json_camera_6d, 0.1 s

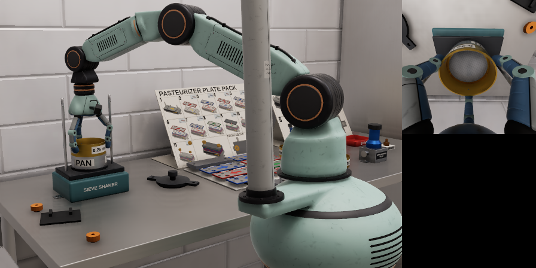R -336 31 1455, 1 98 19, -99 3 -10, 94, tips 0 -57 147, 47 27 146, -47 27 147. Base. Camera 460, 0 -98 -20
{"arm": {"position": [-0.336, 0.031, 1.455], "rotation": [0.104, 0.193, -0.976, -0.995, 0.033, -0.099], "gripper": 0.094, "thumb": [0.000, -0.057, 0.147], "index": [0.047, 0.027, 0.146], "middle": [-0.047, 0.027, 0.147]}, "base": [0.000, 0.000, 0.000]}

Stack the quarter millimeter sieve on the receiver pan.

{"arm": {"position": [-0.336, 0.031, 1.455], "rotation": [0.104, 0.193, -0.976, -0.995, 0.032, -0.099], "gripper": 0.079, "thumb": [0.000, -0.038, 0.145], "index": [0.018, 0.012, 0.140], "middle": [-0.018, 0.011, 0.141]}, "base": [0.000, 0.000, 0.000]}
